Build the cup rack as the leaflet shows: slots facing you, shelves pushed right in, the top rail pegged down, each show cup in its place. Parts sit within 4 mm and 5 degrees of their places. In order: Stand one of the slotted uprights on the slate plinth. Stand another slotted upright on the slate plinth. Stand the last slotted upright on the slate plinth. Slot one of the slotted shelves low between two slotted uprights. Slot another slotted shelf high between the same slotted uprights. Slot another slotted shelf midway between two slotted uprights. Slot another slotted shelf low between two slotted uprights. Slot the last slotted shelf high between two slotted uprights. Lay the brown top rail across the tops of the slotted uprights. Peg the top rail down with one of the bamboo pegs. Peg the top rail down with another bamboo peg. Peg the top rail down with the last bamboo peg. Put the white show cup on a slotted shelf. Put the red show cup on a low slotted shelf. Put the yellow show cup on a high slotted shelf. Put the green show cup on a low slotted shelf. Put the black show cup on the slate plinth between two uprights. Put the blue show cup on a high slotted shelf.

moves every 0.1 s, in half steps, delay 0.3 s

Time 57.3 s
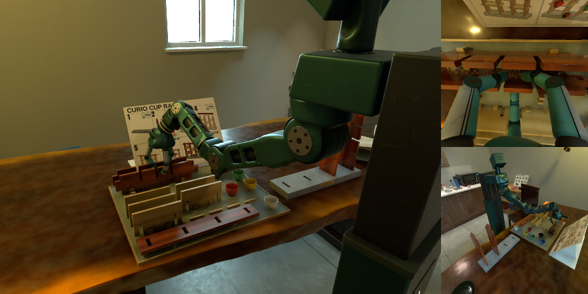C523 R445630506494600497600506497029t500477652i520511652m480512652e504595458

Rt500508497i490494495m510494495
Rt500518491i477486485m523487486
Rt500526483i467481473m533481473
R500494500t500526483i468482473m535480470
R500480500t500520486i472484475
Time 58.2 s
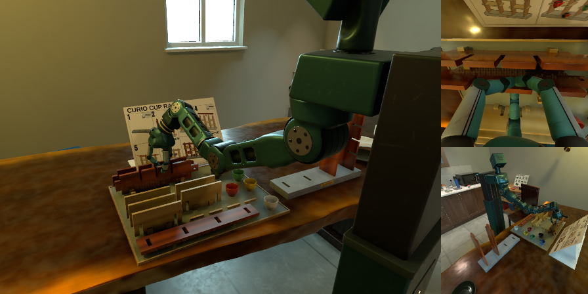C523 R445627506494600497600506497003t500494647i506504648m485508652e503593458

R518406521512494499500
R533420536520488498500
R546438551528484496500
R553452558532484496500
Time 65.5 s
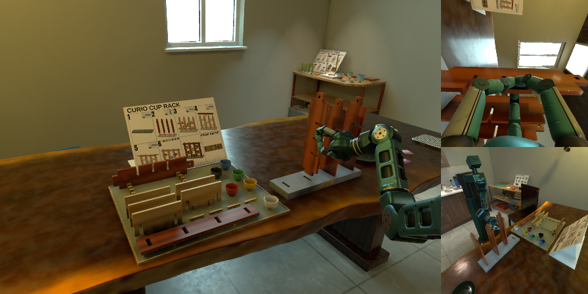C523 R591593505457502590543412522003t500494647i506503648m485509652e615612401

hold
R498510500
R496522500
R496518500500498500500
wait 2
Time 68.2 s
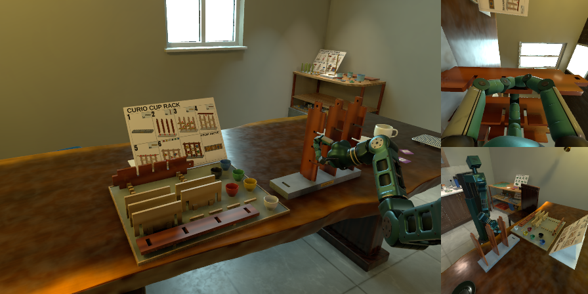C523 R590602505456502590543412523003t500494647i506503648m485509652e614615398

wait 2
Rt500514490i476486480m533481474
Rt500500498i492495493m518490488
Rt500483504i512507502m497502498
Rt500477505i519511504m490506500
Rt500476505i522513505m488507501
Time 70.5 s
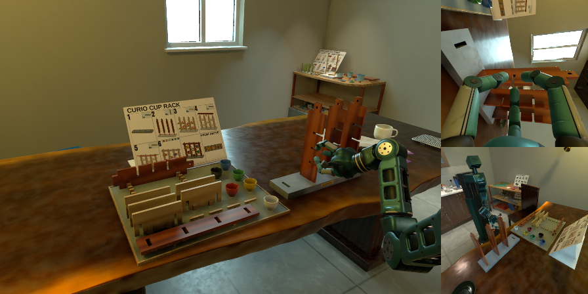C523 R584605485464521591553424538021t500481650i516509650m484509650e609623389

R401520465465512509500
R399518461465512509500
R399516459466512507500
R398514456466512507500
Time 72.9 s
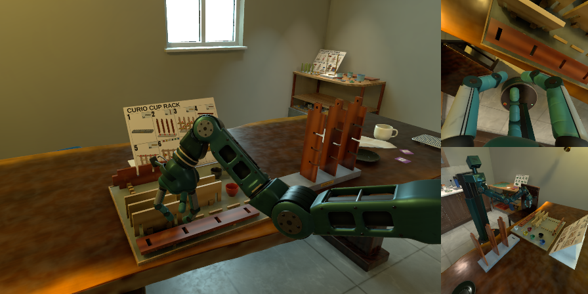C523 R470613406496600503594503534029t500477652i520511653m480511652e538588380

R489498487
hold
hold
hold
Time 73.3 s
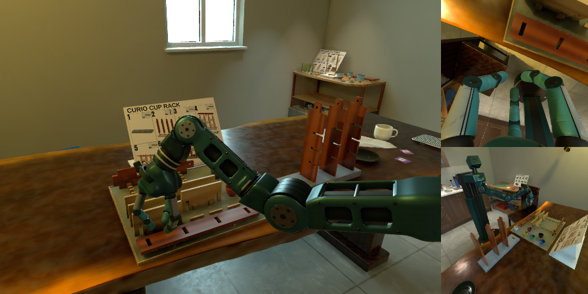C523 R464612399496600495596505529029t500477652i520511653m480511652e535584378

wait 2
B505500497
B515500492
B526500486
B536499480
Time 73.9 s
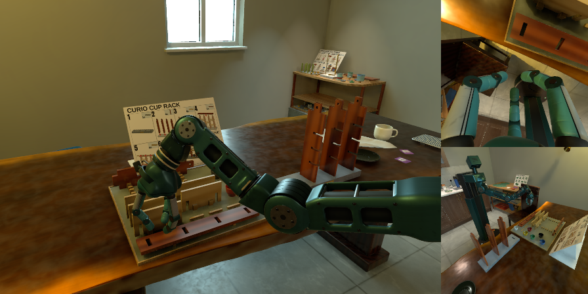C523 R464612399496600495596505529029t500477652i520511653m480511652e535584378

R496506506 B545499475
B553499472
B559498469
B564498465
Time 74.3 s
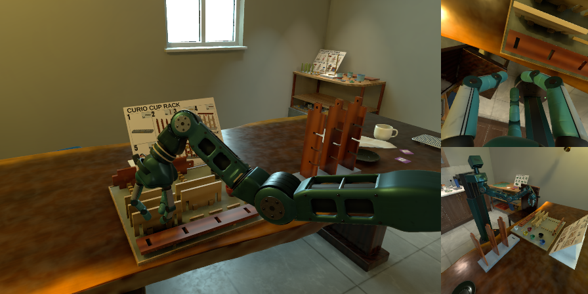C523 R459612414496600496597505525029t500477652i520511653m480511652e527584393

R500502504 B568498465
B569498465
B567498465
B565498466
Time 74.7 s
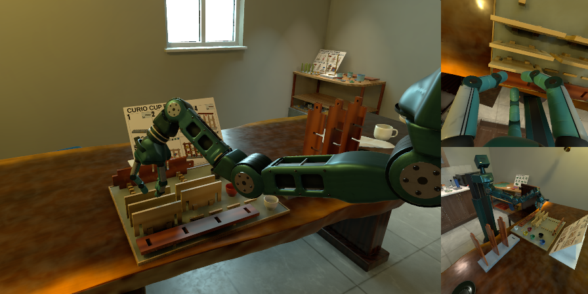C523 R449612447495600496599505516029t500477652i520511653m480511652e515584421

B561498468
B556498471
B549498475
R500498498 B540499480
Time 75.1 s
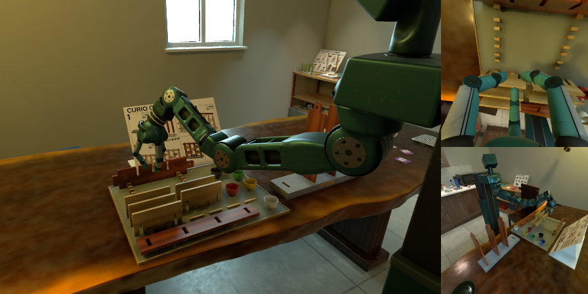C523 R443612485495600496600505505029t500477652i520511653m480511652e506584451

B530499486
B520499491
R502496494 B509500496
hold
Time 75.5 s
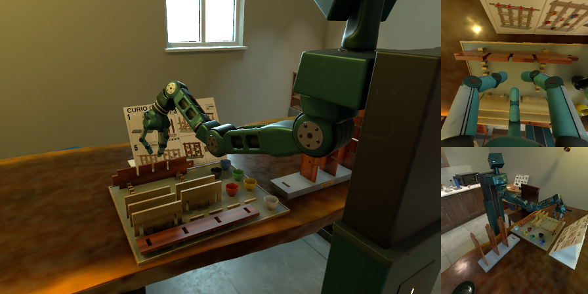C523 R440612512495600496600505498029t500477652i520511653m480511652e501584470

hold
hold
hold
hold
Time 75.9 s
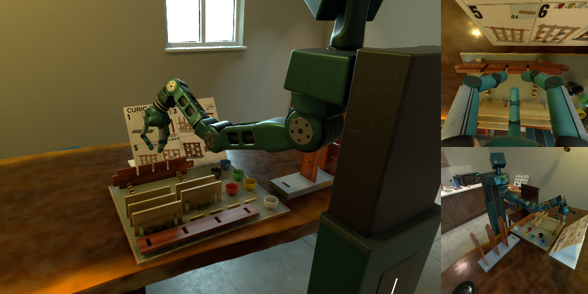C523 R440612516495600497600505497029t500477652i520511653m480511652e501584473

hold
hold
hold
hold
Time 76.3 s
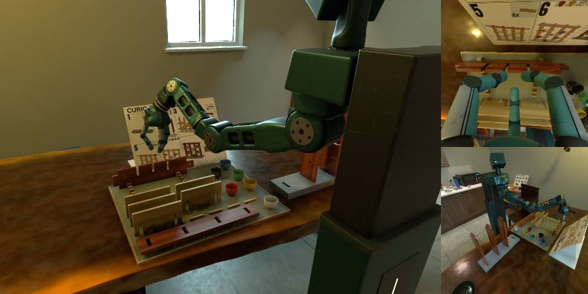C523 R440612516495600497600505497029t500477652i520511653m480511652e501584473

hold
hold
hold
R500518500
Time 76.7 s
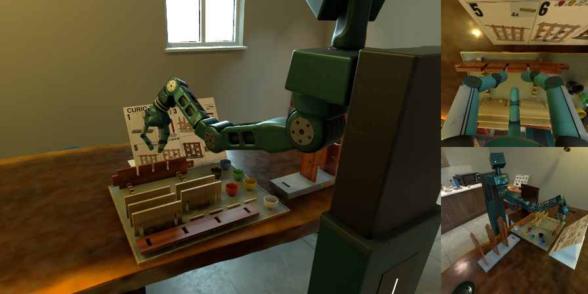C523 R440612516495600497600505497029t500477652i520511653m480511652e501584473

R498540500
R498552498
R496552498500500502500
R498546498
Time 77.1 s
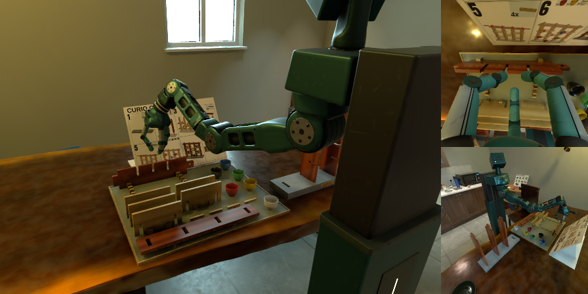C523 R440616516495600497600505497029t500477652i520511653m480511652e501586472

R500536500
R500530500
R500526500
R500516500
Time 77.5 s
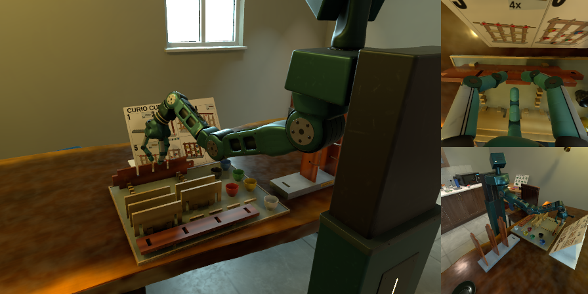C523 R440626515494600497600506497029t500477652i520511653m480511652e502591470

hold
hold
R500500500t500502500i497498500m502499500
Rt500508500i492496500m507496500
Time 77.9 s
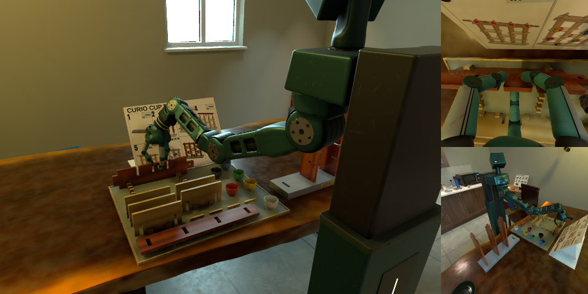C523 R440629515494600497600506497029t500477652i520511653m480511652e503592470

Rt500512500i490494500m510494500
Rt500504499i494497498m506497498
Rt500513493i482490489m518490489
Rt500521486i472484477m530483476
R500496500t500526483i467481471m535480470
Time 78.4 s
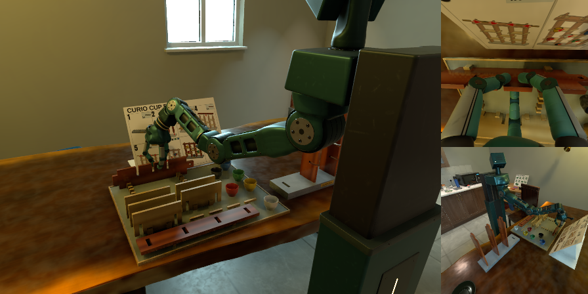C523 R439629515494600497600506497014t500485653i513507653m486508653e503592470

R500480500t500520487i471483474m537479468
R500460500t500517489m538478466
R500442500t500512493i477488482m532482476
R502428502t500510494i479489484m530483478
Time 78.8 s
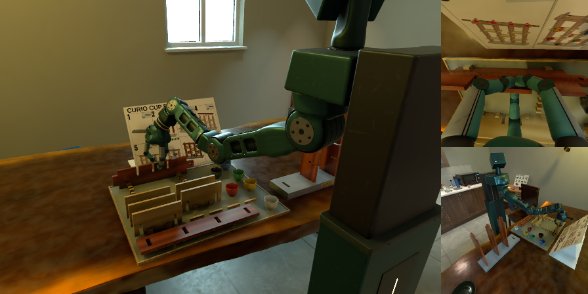C523 R439628515494600497600506497004t500494647i506504649m485508652e503592470

R510418503508498499500t500514491i476486480m533481475
R523420508518494499500t500517488i473484476m536479471
R533446510528492498500t500519487i472484474m537479468
R543472513534492495500t500518487
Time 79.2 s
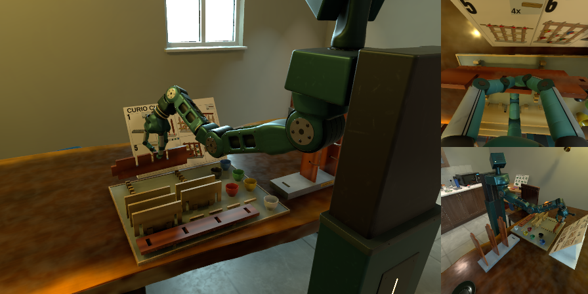C523 R440614516494600499600506497004t500493648i506504649m485509652e501586472

R549488514536492493500
R555490516536492493500
R561490517536490493500
R568488521536490493500
